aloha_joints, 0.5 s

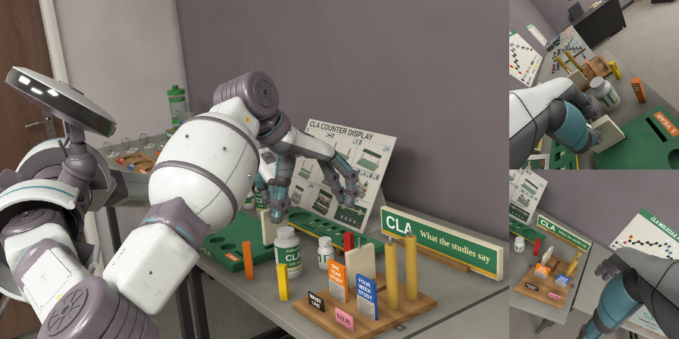R joints 135 75 -64 121 90 -87 33, 615 -329 334, 0 0 -100, 97 26 0, 119, tips 21 -14 152, 30 130 154, 6 130 155. L joints 83 52 -27 120 90 -89 -14, 630 200 133, 0 0 -100, -37 93 0, 8, tips 22 -45 152, 34 -74 154, 9 -73 154. Torso joints 288. Base. Camera 367 -1384 744, 13 95 -29, 98 -17 -10
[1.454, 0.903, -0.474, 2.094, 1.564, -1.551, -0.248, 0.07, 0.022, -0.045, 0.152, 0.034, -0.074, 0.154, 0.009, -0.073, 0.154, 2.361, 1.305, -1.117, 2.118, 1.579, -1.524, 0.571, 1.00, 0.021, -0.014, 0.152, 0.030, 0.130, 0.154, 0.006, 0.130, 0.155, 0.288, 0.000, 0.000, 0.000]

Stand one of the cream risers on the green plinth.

[1.420, 0.915, -0.452, 2.098, 1.578, -1.520, -0.285, 0.00, 0.025, -0.071, 0.142, 0.031, -0.061, 0.149, 0.008, -0.061, 0.149, 2.361, 1.304, -1.117, 2.119, 1.579, -1.525, 0.572, 1.00, 0.021, -0.014, 0.152, 0.030, 0.130, 0.154, 0.006, 0.130, 0.155, 0.288, 0.000, 0.000, 0.000]
